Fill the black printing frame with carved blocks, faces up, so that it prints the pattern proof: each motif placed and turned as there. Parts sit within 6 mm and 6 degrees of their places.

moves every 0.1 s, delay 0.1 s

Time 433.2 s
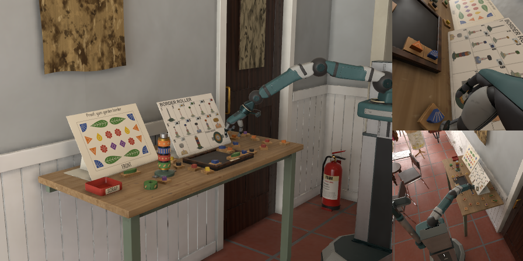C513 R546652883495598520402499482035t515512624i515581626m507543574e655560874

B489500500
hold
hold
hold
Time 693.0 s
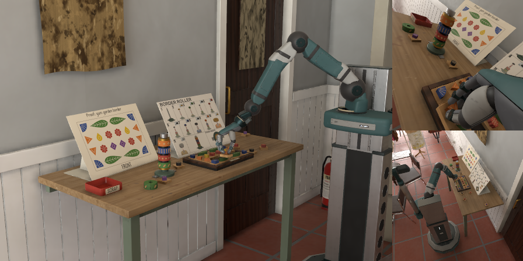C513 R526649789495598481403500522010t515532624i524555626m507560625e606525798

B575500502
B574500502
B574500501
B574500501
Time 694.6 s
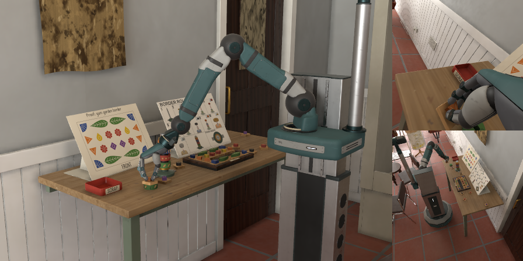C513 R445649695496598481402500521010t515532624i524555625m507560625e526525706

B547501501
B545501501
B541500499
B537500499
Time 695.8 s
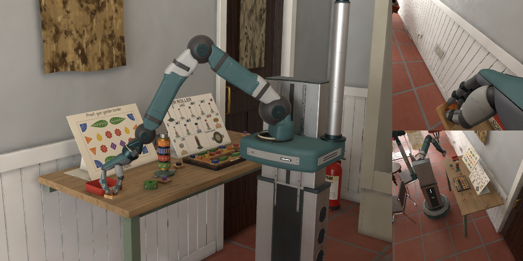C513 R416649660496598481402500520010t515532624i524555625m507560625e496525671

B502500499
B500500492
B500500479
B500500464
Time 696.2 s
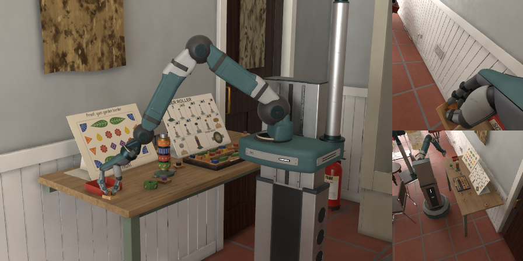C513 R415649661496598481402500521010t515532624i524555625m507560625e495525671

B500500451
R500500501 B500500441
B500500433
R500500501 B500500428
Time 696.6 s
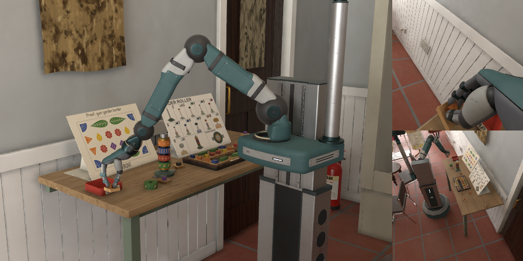C513 R413649687493598482407500537010t515533624i524555625m507560625e494525686

B500500427
B500500429
B500500433
B500500440
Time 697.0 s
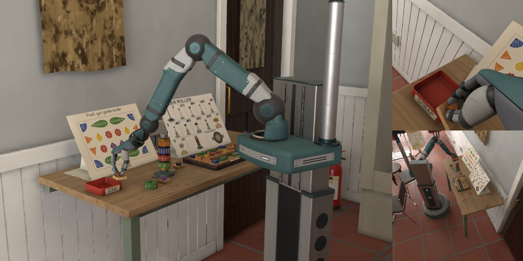C513 R417649718489598483416500554010t515533624i524555625m507560625e495525699

B500500449
B500500461
R500500499 B500500475
B500500489
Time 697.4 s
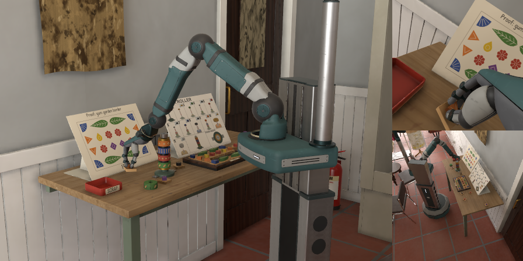C513 R424649743486598485426500568010t515533624i524555625m507560625e499525712

R500500499
hold
hold
hold
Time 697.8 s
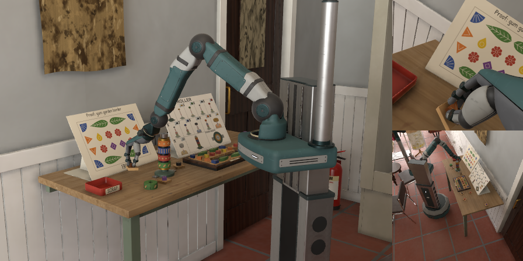C513 R425649744486598485427500568010t515533624i524555625m507560625e499525712

R509499496
R519499491
R532499485
R543499481500501500500
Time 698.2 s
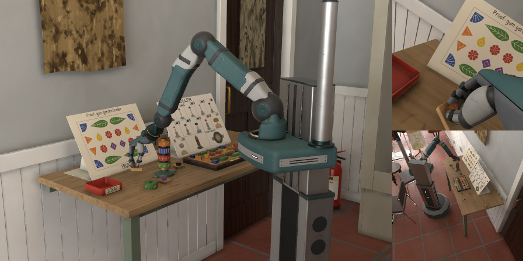C513 R430649742486598486427500568010t515533624i524555625m507560625e500523711

R551500477
R555500476500501499500
R557500483500503499500
R558500493500506500500
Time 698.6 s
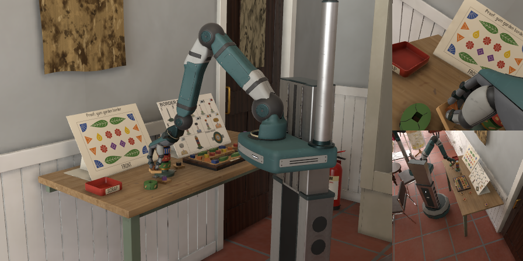C513 R456649731485598486429499570010t515533624i524555625m507560625e509514708

R555501512499510499500
R549501530499514499500
R543500542500517500500
R541500548500518500500
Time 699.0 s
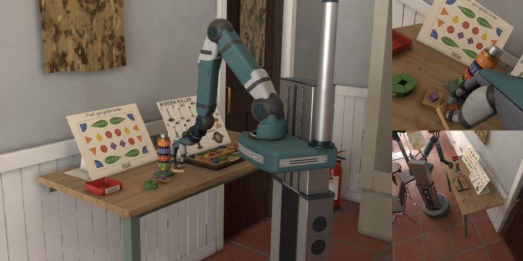C513 R478649741482598489444499583010t515533624i524555625m507560625e518511715

R543500549500518499500
R546500547500518499500
R549500544500518499500
R552500541501518499500
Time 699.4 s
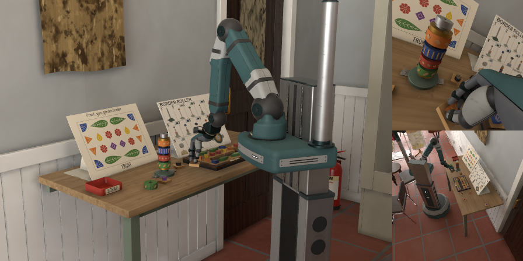C513 R494649758481598493465500594010t515533624i524555625m507560625e525511722

R556500538501518499500
R558500534501518499500
R560500530500519500500
R562500526500519500500
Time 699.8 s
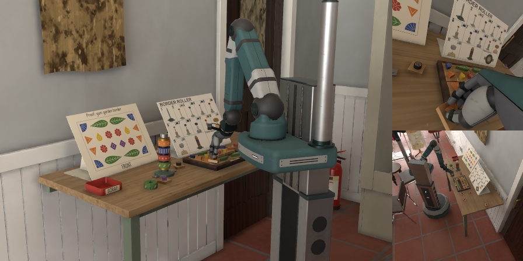C513 R520648773479598499495500600010t515533624i524555625m507560625e541511730

R562500523501518499500
R561500524501517499500
R551500535500514499500
R539500549500510499500
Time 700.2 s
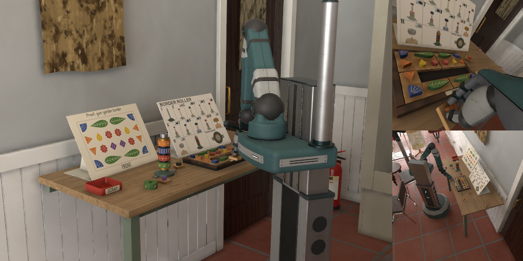C513 R543648785479598504519500598010t515533624i524555625m507560625e553512734

R523500558500506499500
R509500562
R501499563
R498499562
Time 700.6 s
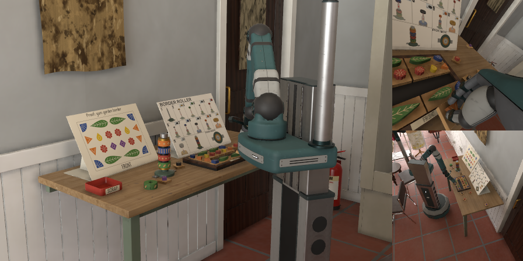C513 R548649810480598504524500597010t515533624i524555625m507560625e556518741

R497499559501500500500
R497499553
R497499541
R498499528501499500500
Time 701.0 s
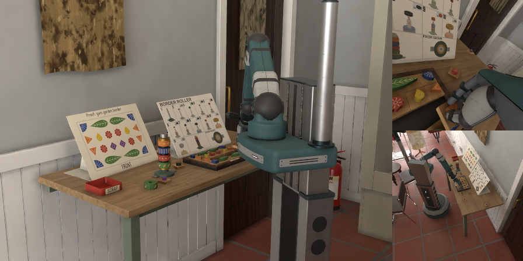C513 R547648831480598505524500597010t515533624i524555625m507560625e556525747

R499499514
R500499505501500500500
R500500501
hold
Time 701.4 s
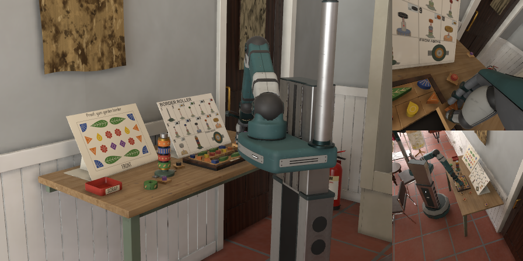C513 R547648836480598505524500597010t515533624i524555625m507560625e555529750

R499501499
R496504497
R492507496501500501500
R492510496
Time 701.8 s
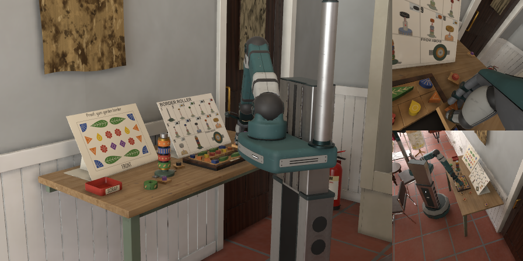C513 R545650835479598506523499597010t515533624i524555625m507560625e555529750

R495512497
R498511498500500500500
R500510499
R500508500
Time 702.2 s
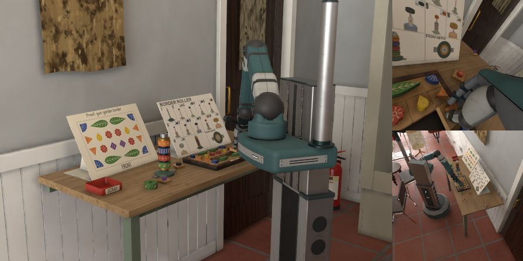C513 R544655834479598506523499597010t515533624i524555625m507560625e554532752

R501507501
R502505501
R503504501
R502503500
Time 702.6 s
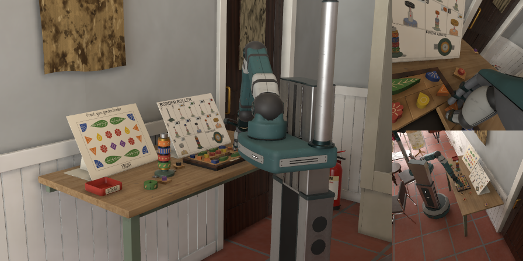C513 R545657835479598506523499597010t515533624i524555625m507560625e554534753

R501503500
R501502500
hold
hold
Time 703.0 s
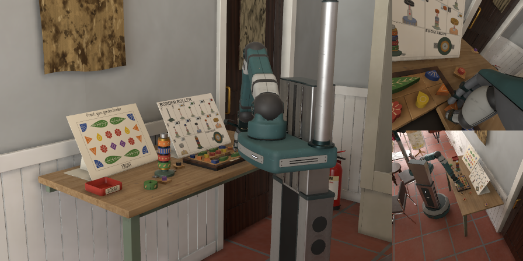C513 R545658835479598506523499597010t515533624i524555625m507560625e554535754

Rt500502500i499499500m500499500
Rt499500500i500499500m499500500
Rt500498500i500502500m500502500
Rt500496500i500504500m500504500
hold
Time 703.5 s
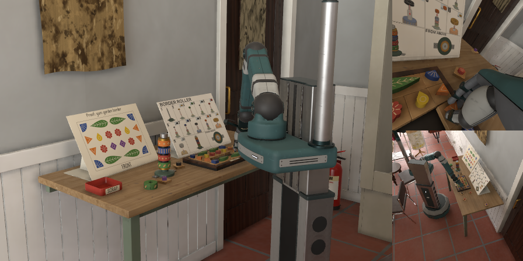C513 R545658835479598506523499597011t515531624i525556626m506560625e554535754

Rt500499500
Rm500503501
Ri500500499
R500498500t500501500
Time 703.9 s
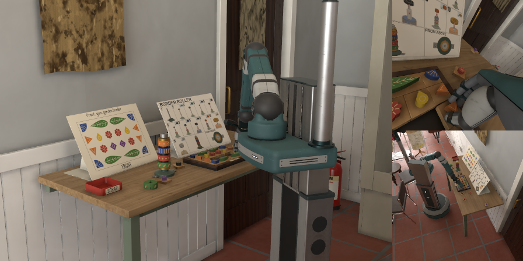C513 R545658835479598506523499597018t515529624i524560626m506564625e554535754

R500495500
R500490500
R500485500m500498500
R500484500i500505501
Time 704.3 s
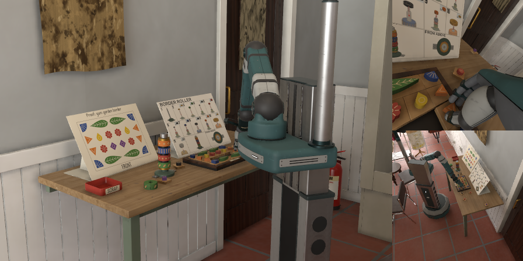C513 R545656835479598506523499597017t515530624i524560625m506565625e555533753

R500487500m500499500
R500493500
R500497500
Ri499500500
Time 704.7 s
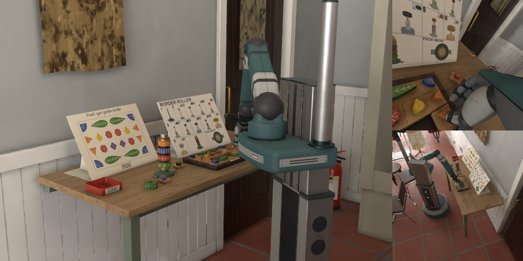C513 R545650835479598506523499597019t515530624i524564626m506564625e555529750

hold
hold
Rt500498500i500502500
Rt499490502i499512502m499493494
Rt499475502i497527502m499482477
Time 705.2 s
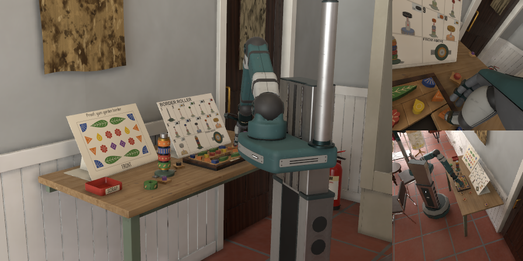C513 R545650835479598506523499597023t515527625i524568626m506562624e555529750

Rt500467500i496534499m499482462
Rt501468497i494528496m501490461
Ri494516495m501497474
Ri496506498
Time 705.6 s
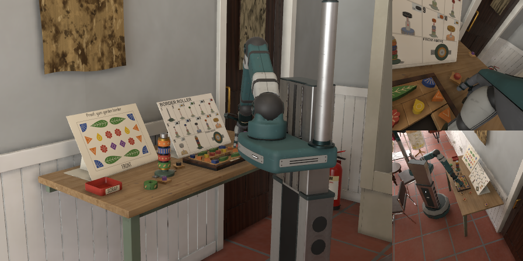C513 R545650835479598506523499597068t515491624i517604625m506544579e555529750

Rm500499495
hold
hold
R500500507500497497500t500516501i500489501
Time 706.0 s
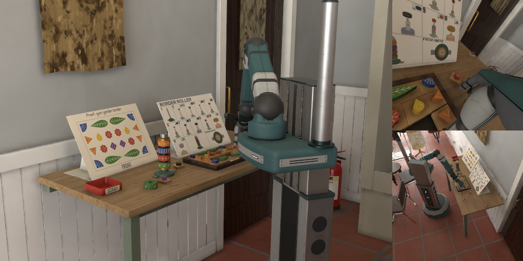C513 R545650835479598506523499597071t515488623i516605624m506543575e555529750

R501501517500493495500
R502501528500490492500t500514501i500485501
R503501537500487489500t500512500i500487500
R504502545500484487500t500513500i500487500
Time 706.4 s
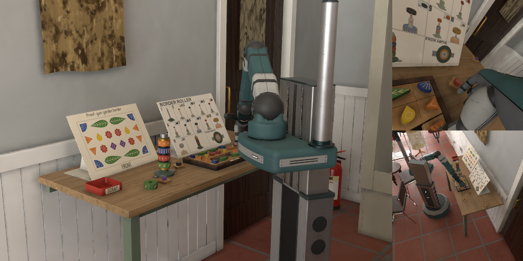C513 R546651844488599504512498599048t516504624i516590625m506543574e555533753

R505502550500482485500t500513500i500488500
R506502548501483486500t500511500i500488500
R506502541501485488500t500499500i500498500
R504501530501489491500t500502500i500497500m501500498
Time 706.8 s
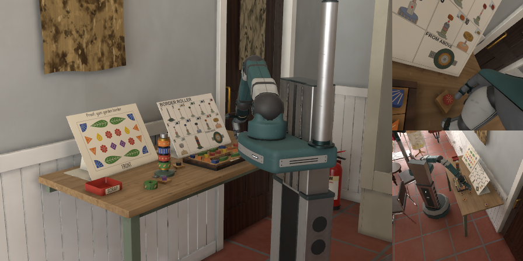C513 R549652865509600502486499599025t515519625i516575625m506543574e555549760

R503500520501493494500t500502500i500496500m500501500
R502500510501496497500t500504500
Rt500501500i500499500m500500501
Rt500505499i500496499m500500499
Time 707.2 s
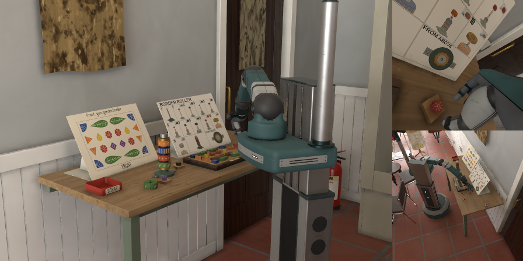C513 R551652872516599504476500597023t516520625i516572625m506544574e555560764

Rt500501500i499500500m501500500
R499501500t500504499i500496499m500500499
R495505499i500497500m500500497
R492510498500499500500t499500500i500501500m500500501
R492513498m500500502
